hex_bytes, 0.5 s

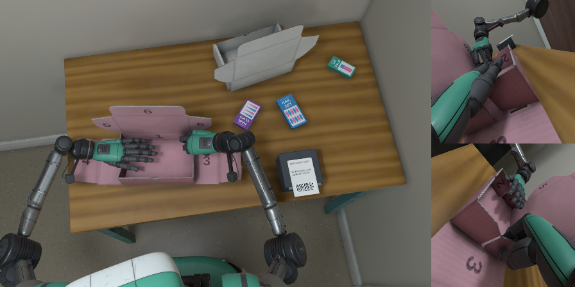R -71 1277 398, -21 95 21, -98 -21 -1, 0, tips 10 42 122, 20 53 125, 9 53 127, -13 77 123, -28 81 111. L -276 1305 357, 47 87 -10, -88 47 -7, 29, tips 55 -105 73, 27 -143 97, 5 -153 102, -18 -145 97, -40 -123 85. Base. Camera 2111, 0 95 31, 100 0 0

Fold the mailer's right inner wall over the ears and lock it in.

7CC82778A7FB81680DFFF79E6B68928008B384B82E8BF85B7FC81A7FC8068137F97FB809815800800800B127F780480E800800800800800800800800800800800800800800800
